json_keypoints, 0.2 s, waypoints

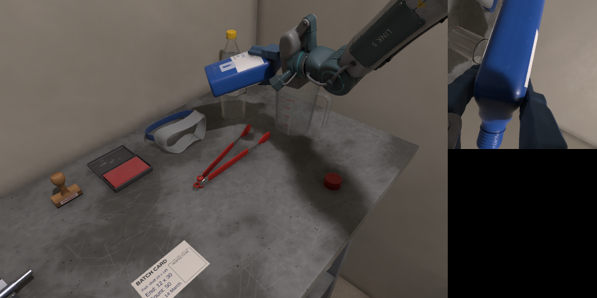R 835 -325 236, 98 -11 -15, 17 14 98, 64. Camera 357 268 548, 55 -54 -63, -72 -70 -3
{"arm": {"points": [717.7, -311.3, 254.0, 828.5, -330.8, 194.9, 842.5, -319.1, 276.4]}}

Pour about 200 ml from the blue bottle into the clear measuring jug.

{"arm": {"points": [716.1, -314.4, 251.1, 830.1, -330.1, 200.8, 839.1, -324.3, 274.2]}}
